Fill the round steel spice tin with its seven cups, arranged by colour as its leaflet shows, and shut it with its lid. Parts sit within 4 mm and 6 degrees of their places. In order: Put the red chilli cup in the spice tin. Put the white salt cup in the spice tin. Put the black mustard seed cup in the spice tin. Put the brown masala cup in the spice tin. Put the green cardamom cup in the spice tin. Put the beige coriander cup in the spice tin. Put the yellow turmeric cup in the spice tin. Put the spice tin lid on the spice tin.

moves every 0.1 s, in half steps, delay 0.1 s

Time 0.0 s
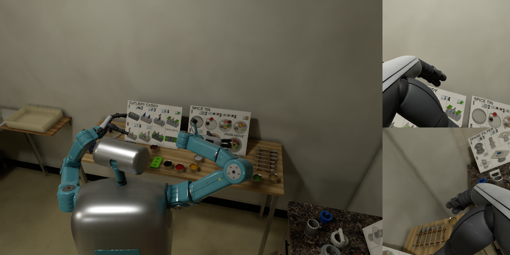C536 R529694503534541585588517456096t515488623i521606624m504606625e540674426 L408690529586539534521534408096t515512623i521394624m504394625e331740500

hold
Rm500498500
Ri498500500m500481499
Ri496500500m500456485
Ri495500500m501445462
Rm502460457
Ri498500500m502483470
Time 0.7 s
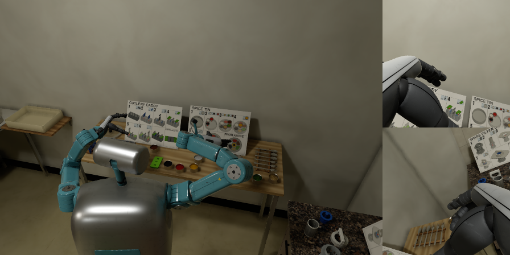C536 R529694503534541585588517456076t515488623i517605624m505552599e540674426 L408690529586539534521534408096t515512623i521394624m504394625e331740500

Rm501496488
Rm500499494
Rm500500495
R500502500
R497510503498498506500
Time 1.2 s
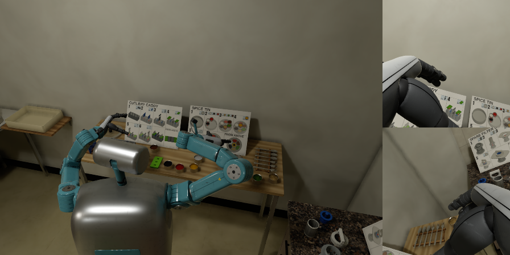C536 R529694503534541585588517456072t515488623i516605624m506543575e540674426 L408690529586539534521534408096t515512623i521394624m504394625e331740500

R492522507497496513500e504506501
R487536510495494522500e506506499
R481550511492490532500e510514500
R472562513492488542500e516520503
R459572513489488552500e517522504
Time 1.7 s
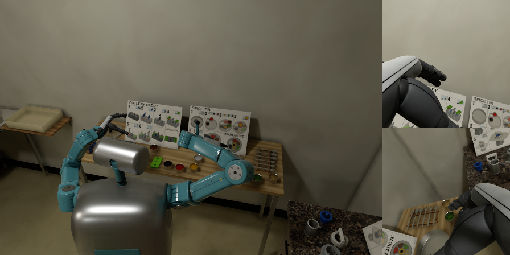C536 R525703505521550584586532460072t515488623i516606624m506543574e542676426 L408690529586539534521534408096t515512623i521394624m504394625e331740500

R443576510488488562500e517526504
R425576507488490572500e522532505
R411568502487492582500e522536508
R395554500487496592500e525538507
R382534497485500601500e527544511
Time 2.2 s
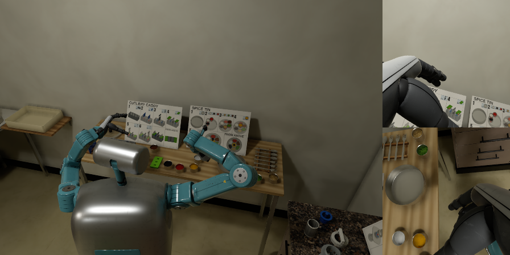C536 R504723507477558578553575460072t515488623i515606624m506543574e547683428 L408690529586539534521534408096t515512623i521394624m504394625e331740500

R377510496482506609500e526548513
R380482498478512616500e524552512
R390452506473520620500e525556517
R408426518469526621500e524558522
R437412534460532622500e521558522
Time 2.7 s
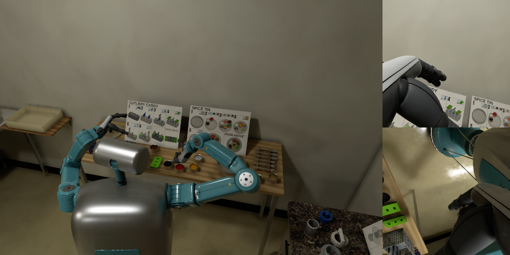C536 R472718507441527576462573444072t515488623i515606624m506543574e553695431 L408690529586539534521534408096t515512623i521394624m504394625e331740500

R468404549453538622500e518562522
R500412567446542618500e517564524
R529430582437544613500e513562528
R551460593429544607500e511564527
R561496596422544599500e507562529
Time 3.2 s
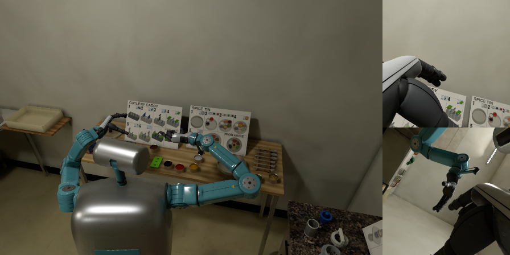C536 R470696524456512589413470461072t515488623i515606624m506543574e557709437 L408690529586539534521534408096t515512623i521394624m504394625e331740500

R564532596417542593500
R560564587412540583500
R549594570410534574500e497550529 Le501500498
R531614551410530564500e497552529
R515632535410524554500e496552527
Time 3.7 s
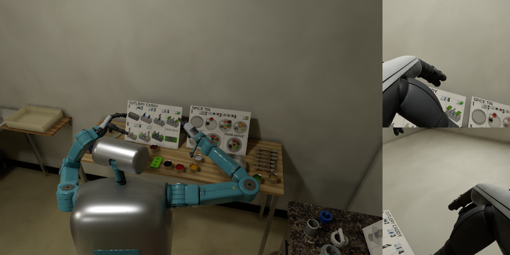C536 R485713544464552577461416539072t515488623i515606624m506543574e557722444 L408690528586539534521534408096t515512623i521394624m504394625e330740499

R501622514415520545500
R488620490419514537500
R480608476425510532500
R475598470431506524500
R472580465441502519500
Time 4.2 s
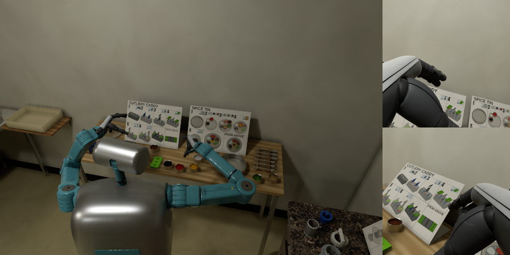C536 R483745543447579532496460592072t515488623i515606624m506543574e556733450 L408690529586539534521534408096t515512623i521394624m504394625e331740500

R473562463450500514500
R478548467461500510500
R485534475471500507500
R489522481479498504500
R495510491489498501500
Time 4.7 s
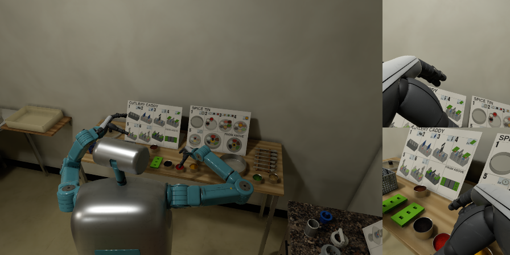C536 R477759533439579501498497600072t515488623i515606624m506543574e554738454 L408690529586539534521534408096t515512623i521394624m504394625e331740500

R498502499497500500500
R500500500
hold
hold
R506514515t500505501i500496501
